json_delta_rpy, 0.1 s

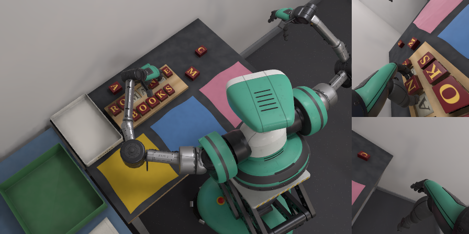R 495 -348 180, 0 0 -100, 100 0 0, 96, tips 15 -12 123, 21 106 124, 4 106 125, -13 107 122, -28 104 102. L 607 238 36, 18 4 -98, -21 98 0, 53, tips 16 -12 124, 24 -81 125, 7 -81 125, -10 -41 63, -22 -39 56. Base. Camera -265 517 1520, 40 -18 -90, -47 -88 -4

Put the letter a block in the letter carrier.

{"left": {"ring": {"ring_x": 0.1, "ring_y": -0.1, "ring_z": 1.1}}}
